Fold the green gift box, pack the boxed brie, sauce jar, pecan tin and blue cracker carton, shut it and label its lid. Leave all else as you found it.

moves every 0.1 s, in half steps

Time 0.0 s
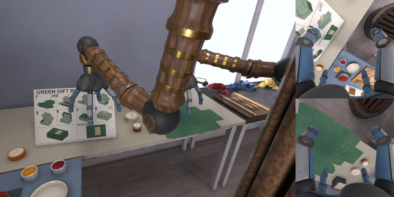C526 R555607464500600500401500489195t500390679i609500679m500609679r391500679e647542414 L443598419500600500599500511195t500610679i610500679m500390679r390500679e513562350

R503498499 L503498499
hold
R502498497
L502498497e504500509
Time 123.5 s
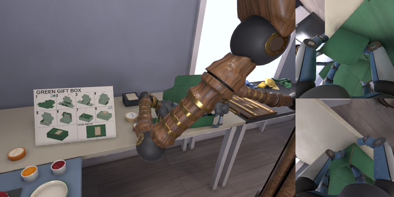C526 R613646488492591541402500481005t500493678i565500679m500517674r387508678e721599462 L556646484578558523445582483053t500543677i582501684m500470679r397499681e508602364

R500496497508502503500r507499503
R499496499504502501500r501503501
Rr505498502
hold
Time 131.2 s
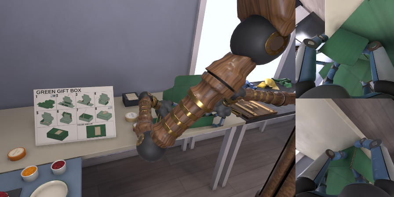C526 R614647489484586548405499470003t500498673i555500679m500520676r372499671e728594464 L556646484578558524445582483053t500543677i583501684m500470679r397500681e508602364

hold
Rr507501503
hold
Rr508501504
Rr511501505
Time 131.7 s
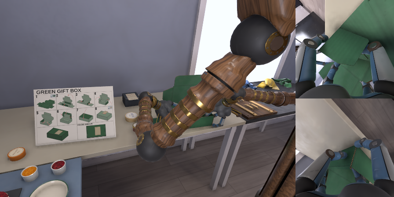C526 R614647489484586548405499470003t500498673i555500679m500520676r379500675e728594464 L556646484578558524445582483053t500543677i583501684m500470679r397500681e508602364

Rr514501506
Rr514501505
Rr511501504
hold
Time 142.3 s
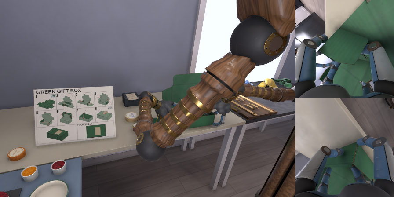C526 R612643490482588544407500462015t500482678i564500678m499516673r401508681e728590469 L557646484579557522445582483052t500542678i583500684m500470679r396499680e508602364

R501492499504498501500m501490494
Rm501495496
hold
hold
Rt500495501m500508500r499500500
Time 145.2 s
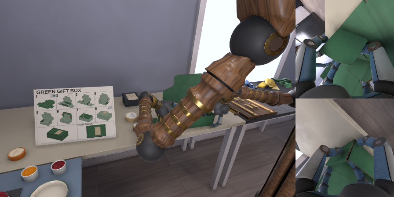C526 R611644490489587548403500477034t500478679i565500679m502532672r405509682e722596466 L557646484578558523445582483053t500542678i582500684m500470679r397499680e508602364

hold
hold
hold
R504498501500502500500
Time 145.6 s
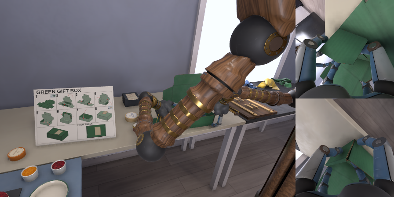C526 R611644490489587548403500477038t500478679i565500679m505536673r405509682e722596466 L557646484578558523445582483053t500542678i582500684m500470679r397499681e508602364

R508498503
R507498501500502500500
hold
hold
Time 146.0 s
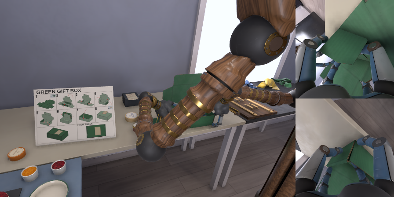C526 R612644490489587548402500479040t500478679i565500679m506537673r405509682e722596465 L557646484578557523445582483053t500542678i582500684m500470679r397499681e508602364

hold
Rt500511500m494492501
Rt500518494
Rt500520492m496493501
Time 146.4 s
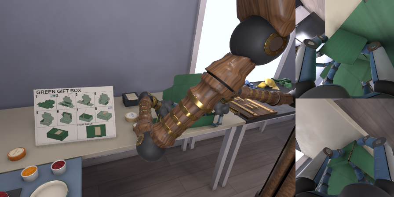C526 R612644491490587548402500479025t500488678i565500679m501532675r404509681e722596465 L556646484578557523445582483053t500542678i582500684m500470679r397499681e508602364

Rt500524486m501497500r496500499
Rt500522487m503499500
R497500497r499499500
Rm502497499
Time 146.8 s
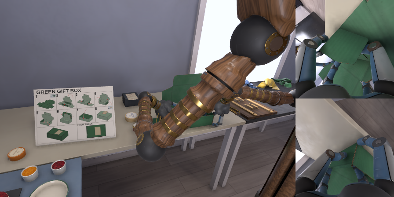C526 R613644491490587548402500479014t500498673i565500679m503531675r401509681e723596466 L556646484578558523445582483053t500543678i582500684m500470679r397500681e508602364

hold
hold
hold
hold
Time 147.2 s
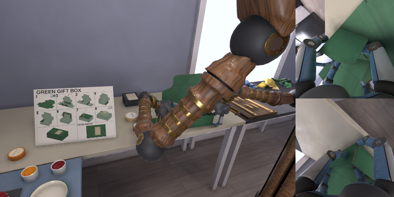C526 R613644491490587548402500479013t500497674i565500679m503530675r401509681e723596466 L556646484578558523445582483053t500543678i582500684m500470679r397500681e508602364

hold
Rt500509493m497492501
Rt500510492
Rt500512491
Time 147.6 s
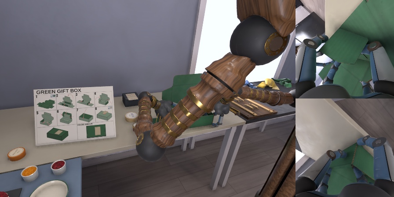C526 R613644491490587548402500479009t500497674i565500679m502525676r401508681e723596466 L556646484578558523445582483053t500543678i582500684m500470679r397500681e508602364

Rt500515489r501502500
Rt500518487m499498499
Rt500521485r500502500
Rt500522484m499498499
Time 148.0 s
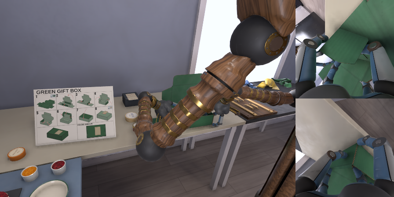C526 R614644491490587548402501479006t500500674i565500679m502525676r401510681e723596466 L556646484578558523445582483053t500543678i582501684m500470679r397500681e508602364

hold
Rt500505495
Rt500503496
Rt500502497
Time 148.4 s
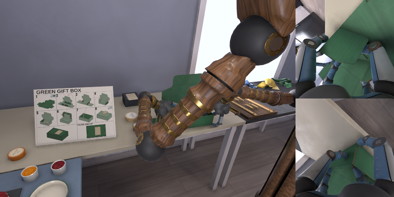C526 R613644491490587548402500479008t500497674i565500679m502525676r401510681e723596466 L555646484578558523445582483053t500543678i582501684m500470679r397500681e508602364

Rt500508493
Rt500513490
Rt500517488
Rm498492500
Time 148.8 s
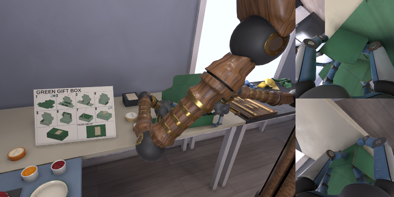C526 R613644491490587548402500479007t500499673i565500679m502525676r401510681e723596466 L555646484578558523445582483054t500543678i582501684m500470679r397500681e508602364

Rt500515489m498491499r501501500
hold
hold
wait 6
R497498497
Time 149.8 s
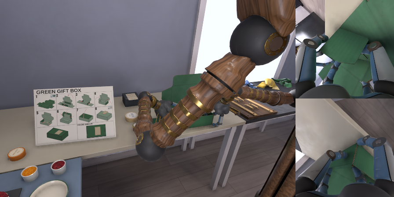C526 R613644491490587548402500479004t500499674i565500679m502522678r401510681e723596465 L555646484578558523445582483053t500543678i582501684m500470679r397500681e508602364

R500498497
hold
hold
R499498499500496500500m498493497
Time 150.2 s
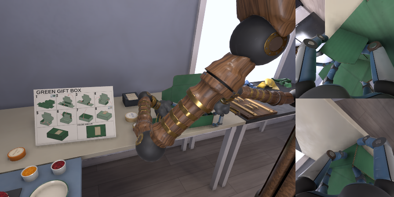C526 R613644491490587548402500479004t500499673i565500679m502522678r401510681e724595466 L555646484578558523445582483053t500543678i582501684m500470679r397500681e508602364

R500498500500490500500
R501498499500488500500
R501498499500490500500
R500498497500494500500
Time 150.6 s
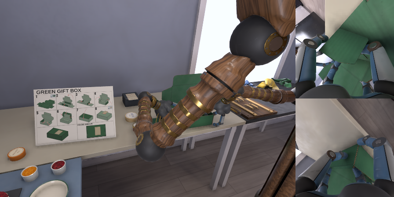C526 R614644491487587547404500472004t500500673i565500679m501524678r401508681e726593467 L556646484578558523445582483053t500543678i582501684m500470679r397500681e508602364

hold
Rr501503500
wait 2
R499498499500494500500
R499500499500492500500
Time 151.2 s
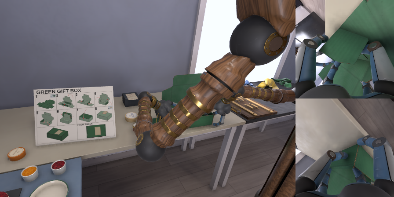C526 R614644492485587547405500470004t500500673i565500679m501524678r401508681e727592468 L556646484578558523445582483053t500543678i582501684m500470679r397500681e508602364

R499502499497494500500
R497506497
R497508497
R497508497
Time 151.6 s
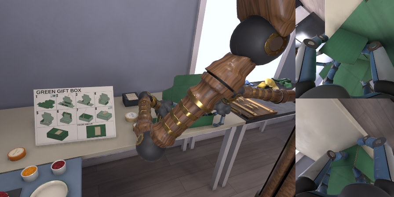C526 R614645492485587547405499470004t500500673i565500679m501524678r400507681e728592468 L556646484578558523445581483054t500543678i582501684m500470679r397500681e508602364

R497504497497496497500
R496502496
hold
hold
R497500494503498500500
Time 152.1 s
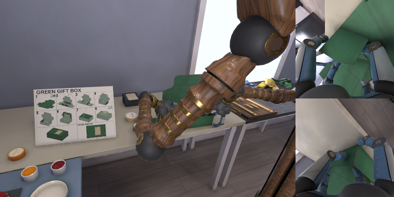C526 R614646492485587546405500469004t500500673i565500679m500524678r400506681e728592468 L556646484578558523444581483054t500543678i582501684m500470679r397500681e508602364

R497500494507496501500
R499502496506494503500
R499502496504494501500r501502500
Rr500501500
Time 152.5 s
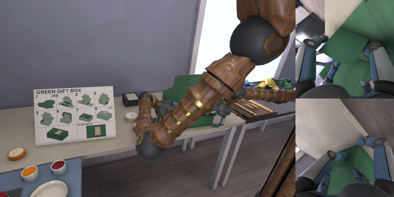C526 R614646492482585550406500467004t500500673i565500679m500524678r402509681e730591468 L556646484578558523444581483054t500543678i582501684m500470679r398500681e508602364

Rr498501499
hold
hold
R499502496496498499500
R497504494492498497500
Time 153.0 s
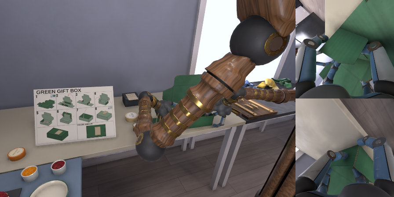C526 R614646492483586548406500467004t500500673i564500679m500524678r401509680e730590468 L556646484578558523444581483054t500543678i582501684m500470679r398500681e508602364

R496504496490498496500
R497506494490498496500r500501500
Rr501501501
Rr503501501
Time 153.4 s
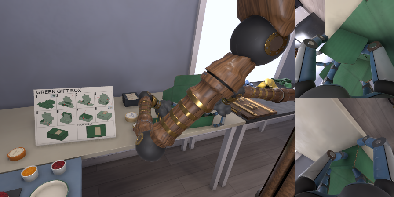C526 R614646491483588545406500466004t500500673i565500679m499524678r399509680e729590468 L556646484578558523444581483054t500543678i582501684m500470679r398500681e508602364

hold
hold
R497510494
R497512494492498497500
R499516493490498496500
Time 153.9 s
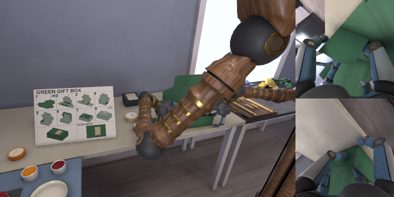C526 R614646491483588545406499466004t500500673i565500679m499524678r398509679e729590468 L556646484578558523444581483054t500543678i582501684m500470679r398500681e508602364

R497520492489500494500
R497524492487500493500
R497526492486498494500
R497528492484498493500
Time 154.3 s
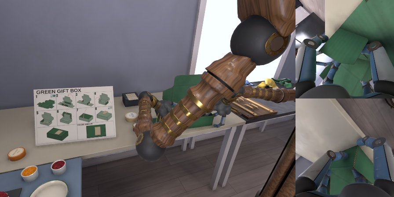C526 R614647491484589543406499466003t500501672i563500678m497524678r394512677e729590468 L556646484578558523444581483054t500543678i582501684m500470679r398500681e508602364

R497528492i502500501
R497528492i505499501
Ri507499502
Ri510498502
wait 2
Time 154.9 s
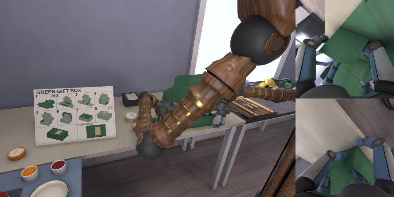C526 R614647491484590541406499466003t500501672i562500679m496524678r392513677e729590469 L556646484578558523444581483054t500543678i582501684m500470679r398500681e508602364

R499522493493500496500
R497518494497500497500
R497514494501500499500e494508492
R497508497504500501500i504499500
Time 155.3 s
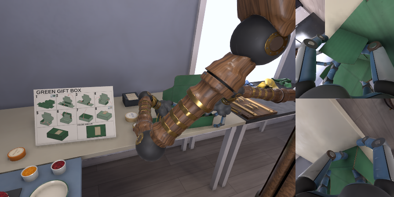C526 R614647491484589543406500465003t500501672i562500679m497524678r395513678e729591468 L556646484578558523444581483054t500543678i582501684m500470679r398500681e508602364

R496502499508500503500i506499501
R496498501511500503500i508498500
R496496501510500504500i510498501r504498501
R496496501508502503500i510498501r502498500
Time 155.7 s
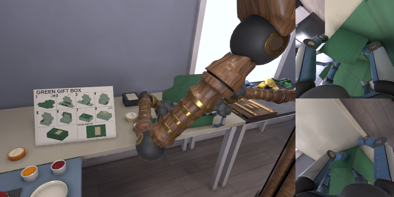C526 R614646491482586548406500465003t500501672i566500678m498524679r399512679e730590468 L556646484578558523445582483054t500543678i582501684m500470679r398500681e508602364

R497498500i508498502r500498500
hold
hold
hold
hold
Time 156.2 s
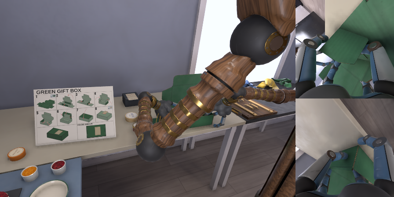C526 R614645491483585549406500466004t500501672i567500679m498524679r398511679e730590468 L556646484578557524445582483054t500543678i582501684m500470679r397500681e508602364

Rt500485509i495501499
Rt500477513i493501499
Rt500471515i491501498
Rt500492505i497500500m500495498r498502500
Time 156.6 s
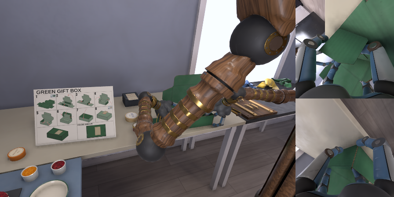C526 R614646491482585549406500466026t500476686i560500678m499521678r400508680e729591468 L556646484578558523445582483053t500543678i582500684m500470679r397500681e508602364

Rt500509496i502500501r497503499
Rt500516492i504500501
hold
hold
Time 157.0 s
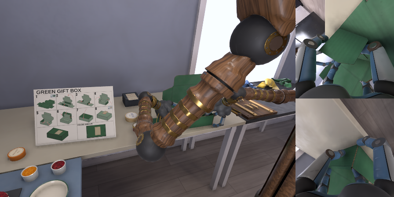C526 R614646491482585549406500466011t500491679i564500679m499521678r399509680e729591467 L556646484578558523445582483053t500543678i582500684m500470679r397500681e508602364

hold
R501492501499498499500
R500484503494498497500
R499480504490500496500
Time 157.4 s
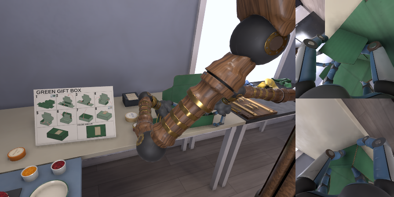C526 R614644492483587546406500466011t500491679i564500679m499521678r400510680e729590468 L556646484578557524445582483053t500543678i582500684m500470679r397500681e508602364

R499482504492500497500
R500488503496498499500
R501494501
hold
hold
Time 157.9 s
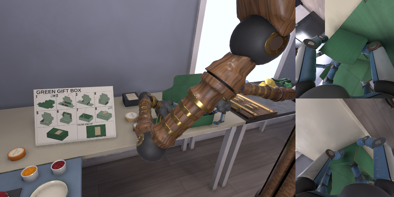C526 R613642492484589543406500466011t500491679i564500679m500521678r400509680e728590469 L556646484579557524445582483053t500543678i582500684m500470679r397500681e508602364

R501498499500500500500t500500501i501500500r510488502
Rr510487502
Rr508490501
Rr505496500
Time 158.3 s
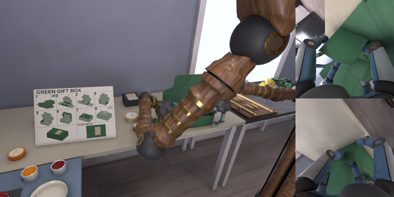C526 R613642492484589543406500466011t500491680i564500679m500521678r408497681e728590469 L556646484578557524445582483053t500543678i582500684m500470679r397500681e508602364

Rr504496500
R503500500r505495500
Rr503496500
hold
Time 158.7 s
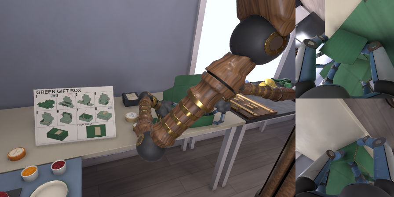C526 R613642492484589543406500466011t500491680i564500679m500521678r413492681e728590469 L556646484578558523445582483053t500543678i582500684m500470679r397500681e508602364

Rt500500499
Rt500501499
Rt500501498
Rt500501499
Rt500514490m500501500r505506499
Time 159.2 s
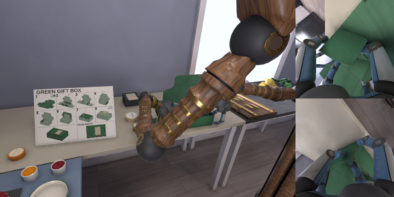C526 R613642492484589543406500466010t500492678i564500679m500521678r413492681e728590469 L556646484578558523445582483053t500543678i582500684m500470679r397500681e508602364

Rt500522486m500487495r505508499
Rt500526482m500486494r504507499
Rt500525481r505503498
Rt500525481
